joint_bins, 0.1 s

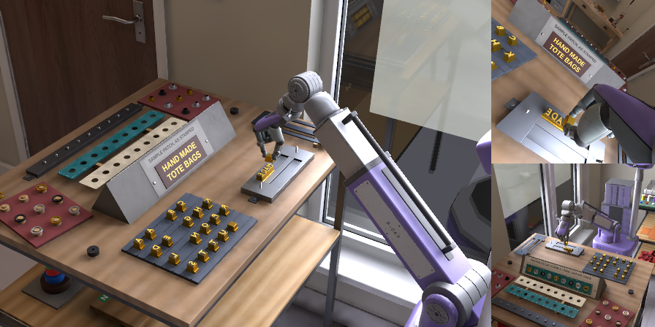R joints 14 126 121 7 -97 -11, 607 -100 75, -14 1 -99, 99 0 -14, 0, tips 15 35 122, 16 62 122, 7 32 70, -8 28 64, -17 31 56. Torso joints 289. Base. Camera -86 1203 1021, 42 -72 -55, -86 -51 1

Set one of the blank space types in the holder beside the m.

129 126 127 129 130 127 0 128 128 128 128 128 128 128 128 128 128 128 128 128 128 128 128 128 128 128
